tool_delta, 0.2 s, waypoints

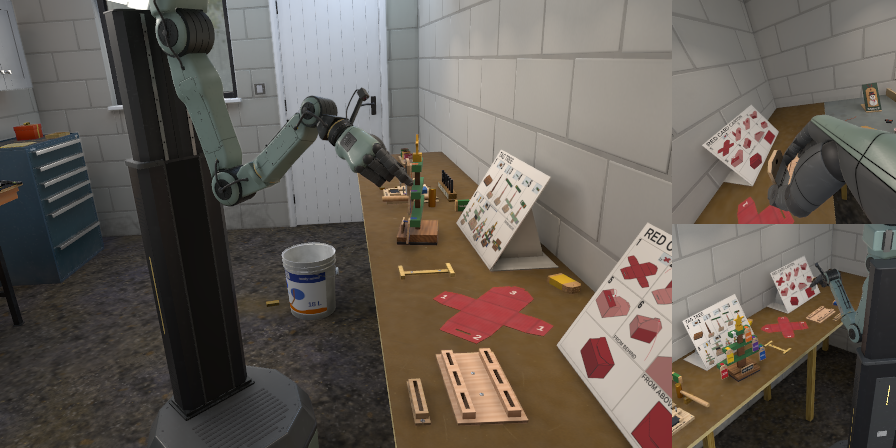R 134 249 1045, 76 65 -3, -4 0 -100, 20, tips 20 29 148, 20 84 150, 8 54 76, -13 51 68. Base. Camera 601, -2 32 95, 100 6 0

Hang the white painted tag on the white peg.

R488446496500499500485t501512497i502488497m500500500r500499500 B500500500
